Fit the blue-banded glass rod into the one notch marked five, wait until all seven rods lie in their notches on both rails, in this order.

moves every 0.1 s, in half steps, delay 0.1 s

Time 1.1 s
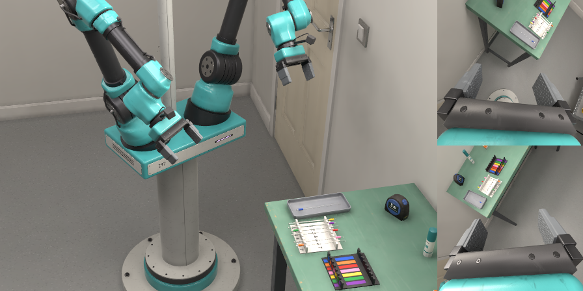C534 R477754624568559455436517425094 L567749715531573439419487443094

hold
R514504501499496502500
R538512507499488504500
R564520513501480506500
R586528517501474508500
R598534519500470510500
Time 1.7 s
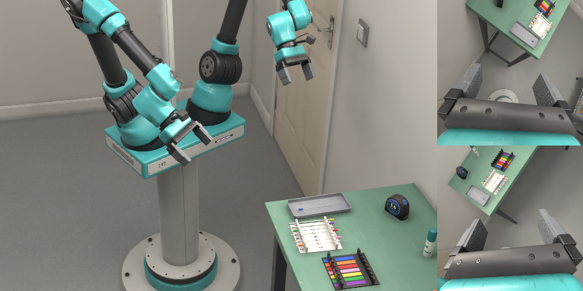C534 R487757626570561463444515419094 L567749715531573439419487443094

R600536518498468509500
R599536517498470509500
R599538520498470509500
R596540520498472506500
R596542517498472506500
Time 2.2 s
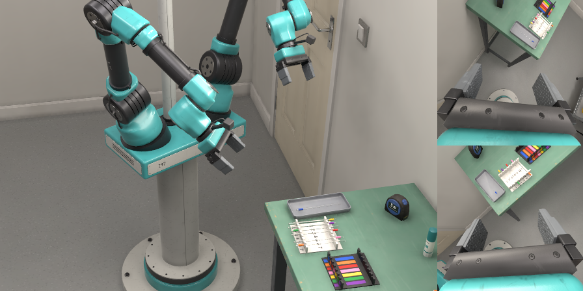C534 R514767631572567482468509406094 L567749715531573439419487443094

R593542518497472508500
R592544517498474506460
R592548517496476505460
R593552518496476505460
R589552517496476505465
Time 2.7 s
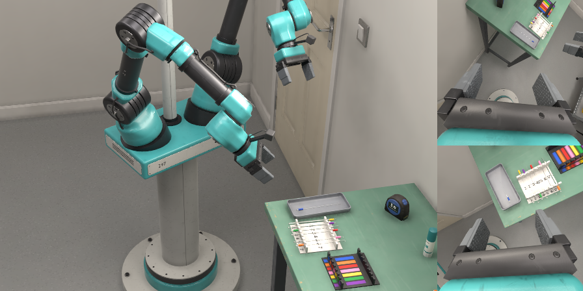C534 R539779635570571498492505400081 L567749715531573439419487443094

R587556516496476505500
R586558517495478503500
R582560516496480502500
R576560514496480502500
R561554510496484502500
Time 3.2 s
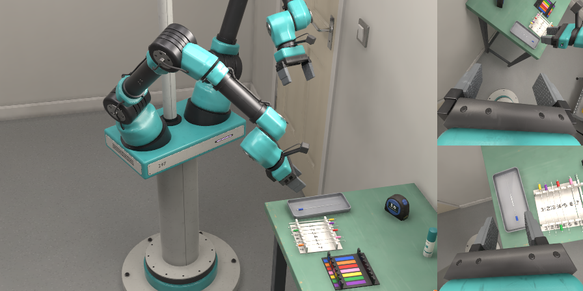C534 R563795640566574510513502401050 L567749715531573439419487443094

R547544509499488502500
R532534508499492502500
R520520503
R509506502498498499500
hold
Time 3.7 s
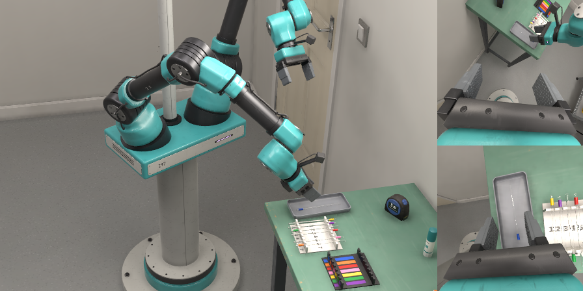C534 R573804641564575514521500402050 L567749715531573439419487443094

hold
R501502498500500500468
R514510498
R527518501
R536526503
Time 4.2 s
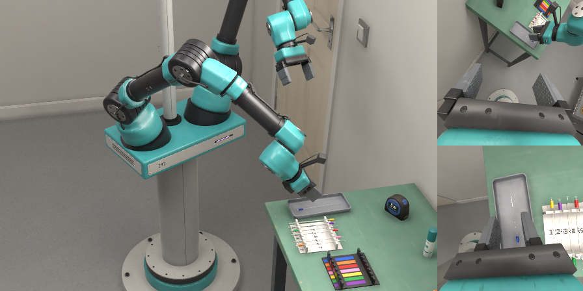C534 R575805641565575514522500402035 L567749715531573439419487443094

R536530500500498500500
R526532500
R513528500
R506524499
R501518498
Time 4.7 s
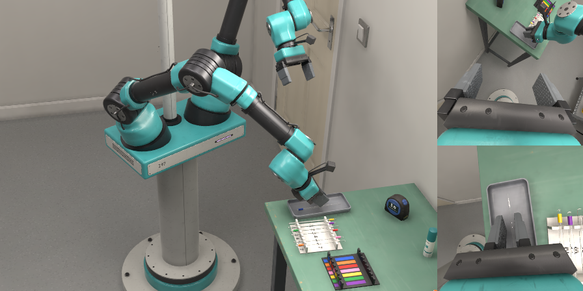C534 R581813641564575515523500403018 L567749715531573439419487443094

R500512500
R500508500
hold
hold
R500498500500500500482
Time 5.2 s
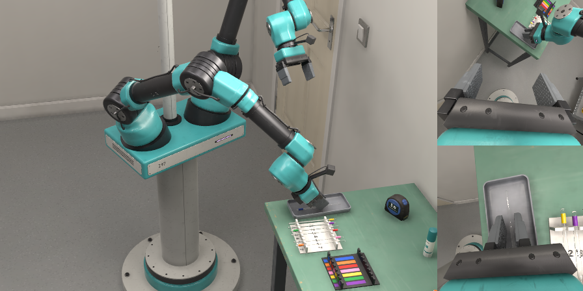C534 R581815641564575515523500403018 L567749715531573439419487443094

hold
hold
hold
hold
hold
R500486500
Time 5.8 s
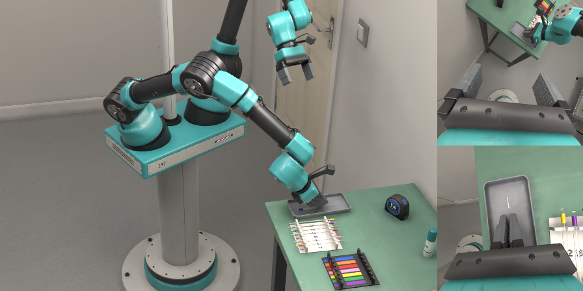C534 R581815641564575515523500403005 L567749715531573439419487443094

R500470500
R499452492
R497446478
R493446451500504500500
R489460427
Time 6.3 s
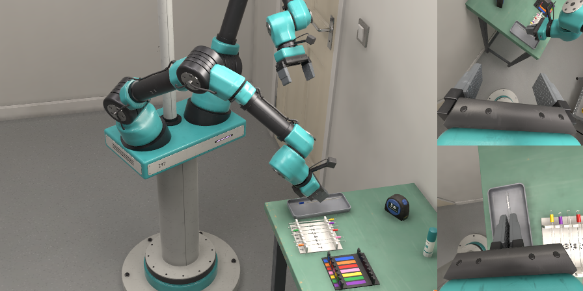C534 R581806639564575515523500403005 L567749715531573439419487443094

R486478412500504500500
R487492408500506500500
R485504409500506500500
R485512409500506500500
R487518423
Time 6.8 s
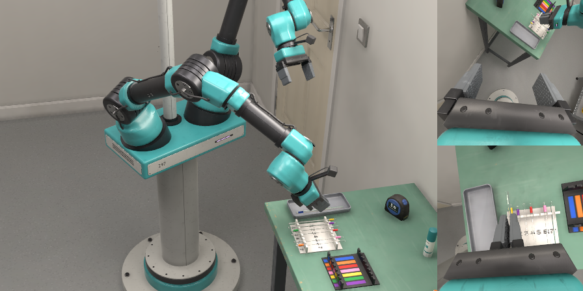C534 R577801617565575512518500402005 L567749715531573439419487443094

R491522444498504499500
R495522465
R498520480500502500500
hold
R498504499
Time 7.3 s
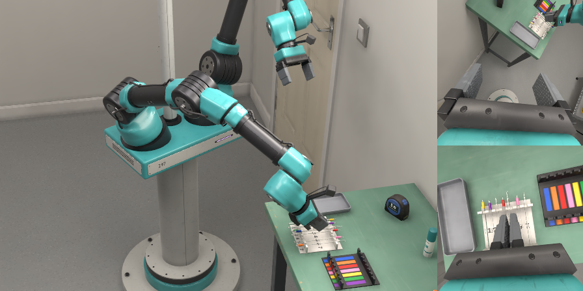C534 R575806603565575510515500401005 L567749715531573439419487443094

hold
hold
R501508498
R501516498
R500518500
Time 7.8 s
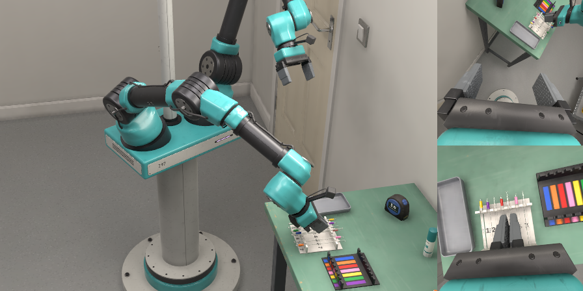C534 R575807602565575510515500401005 L567749715531573439419487443094

R500512500
R500510500
R500508500
hold
hold
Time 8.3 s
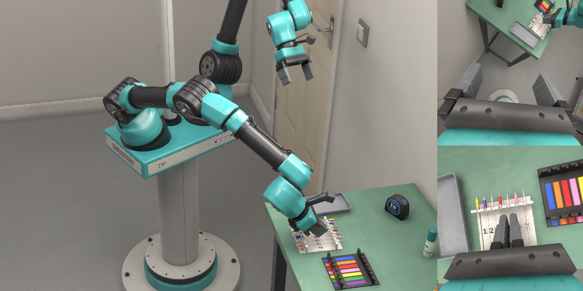C534 R575811602565575510515500401005 L567749715531573439419487443094

hold
R502500501500500500510
R502500501500500500504
R500500500
hold
hold
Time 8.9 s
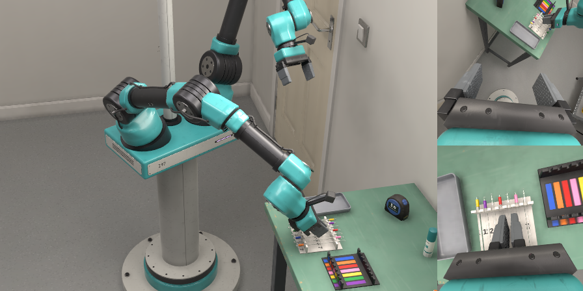C534 R575811603565575510515500401007 L567749715531573439419487443094

hold
hold
R500488500
R498474499
R493456499
R484444498500500500540
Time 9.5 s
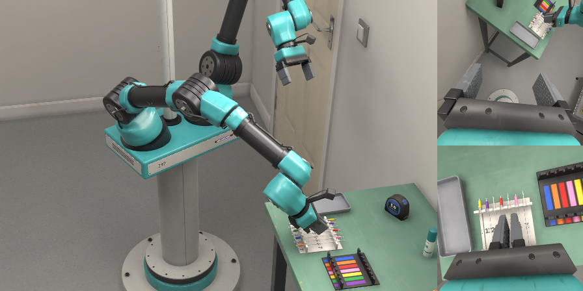C534 R575807602565575510515500401007 L567749715531573439419487443094

R471434495500500500540
R458428492500500500540
R453436491500500500540
R457452494500500500540
R464466494500500500540
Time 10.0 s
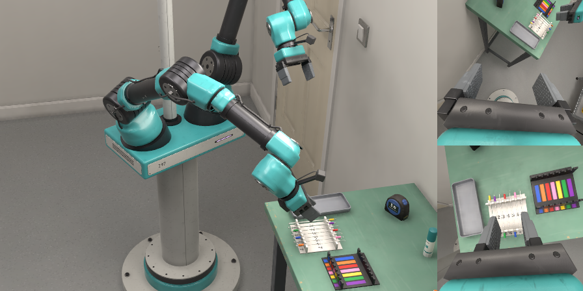C534 R565790601565575509515500401044 L567749715531573439419487443094

R472476496500500500540
R486488499500500500537
R496496499
hold
hold
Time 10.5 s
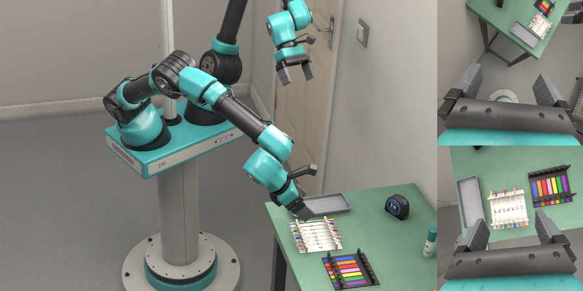C534 R560785600565575509515499401089 L567749715531573439419487443094

hold
hold
hold
hold
hold
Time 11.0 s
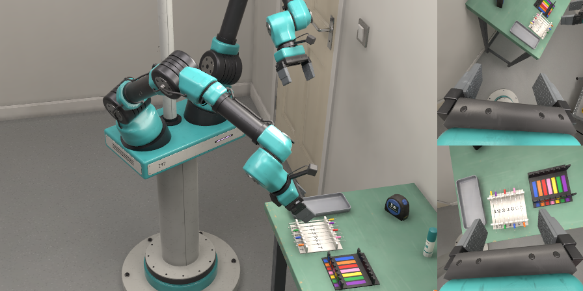C534 R560786600565575509515499401094 L567749715531573439419487443094

hold
hold
hold
hold
hold
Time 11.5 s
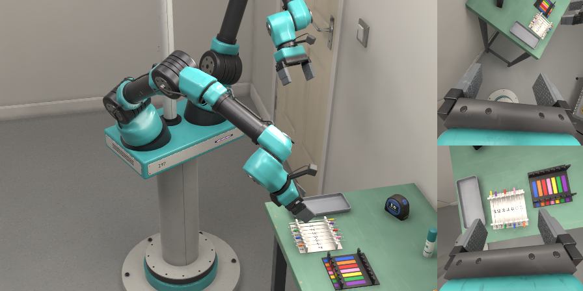C534 R560786600565575509515499401094 L567749715531573439419487443094

done
